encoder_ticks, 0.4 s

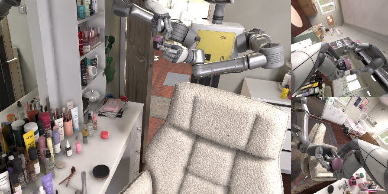R joints 101 85 -64 106 117 -75 5, 563 -293 663, 0 0 -100, 71 71 0, 59, tips 12 13 134, 26 88 135, 6 89 135, -11 44 71. L joints 92 20 -91 97 -29 -57 -131, 562 -291 624, 10 -93 34, -100 -8 6, 23, tips 14 -25 133, 17 -79 135, 7 -49 68, -11 -47 60. Torso joints 826. Camera 1656 -189 921, -88 -12 -45, -16 98 6
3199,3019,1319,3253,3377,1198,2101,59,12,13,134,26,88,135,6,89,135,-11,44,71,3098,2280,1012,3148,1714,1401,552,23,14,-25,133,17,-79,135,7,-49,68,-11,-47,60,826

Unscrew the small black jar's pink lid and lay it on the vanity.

3265,3012,1241,3391,3105,1113,2702,59,12,13,134,26,88,135,7,89,135,-11,44,71,3097,2280,1011,3147,1712,1402,553,8,18,-65,117,23,-32,116,7,-48,68,-11,-47,60,826
